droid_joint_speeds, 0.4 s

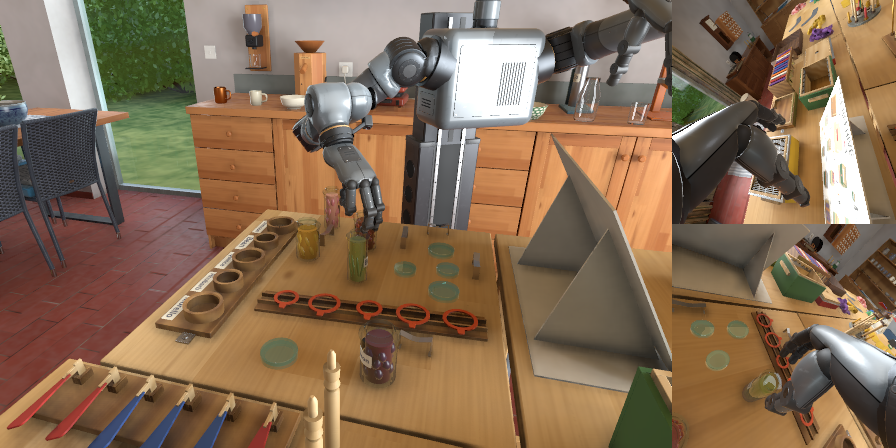R joints -20 49 28 127 63 -77 -3, 432 -450 139, -1 0 -100, 98 21 0, 62, tips 17 7 124, 27 86 124, 6 86 125, -13 40 66. L joints 102 41 -63 79 -108 89 -121, 589 -45 384, 0 0 -100, -100 0 0, 96, tips 17 13 122, 29 -106 123, 6 -107 125, -18 -107 121. Torso joints 660. Base. Camera 1136 -673 458, -88 22 -41, 25 97 0

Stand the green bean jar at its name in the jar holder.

[0.01, 0.00, -0.02, -0.05, 0.06, 0.02, -0.12, 0.35, 0.000, 0.000, 0.000, 0.000, 0.000, 0.000, 0.000, 0.000, 0.000, 0.000, 0.000, 0.000, 0.00, 0.00, 0.00, 0.00, 0.00, 0.00, 0.00, 0.00, 0.000, 0.000, 0.000, 0.000, 0.000, 0.000, 0.000, 0.000, 0.000, 0.000, 0.000, 0.000, 0.000, 0.000, 0.000, 0.000]
